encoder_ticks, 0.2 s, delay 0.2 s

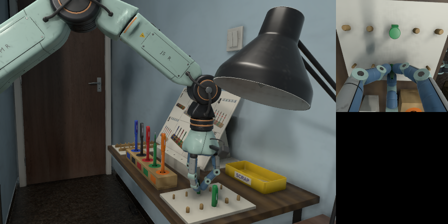R joints 26 33 85 7 53 -171, 487 -246 33, 0 1 -100, -77 63 1, 5, tips 0 -11 146, 9 4 147, -10 5 147. Torso joints 155. Base. Camera 31 -698 309, 60 79 -13, 79 -61 2
2346,2426,3009,2124,2647,108,5,0,-11,146,9,4,147,-10,5,147,155,0,0,2048

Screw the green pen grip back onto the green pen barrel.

2346,2428,3010,2124,2644,108,0,0,1,140,-5,-3,137,5,-3,137,155,0,0,2048
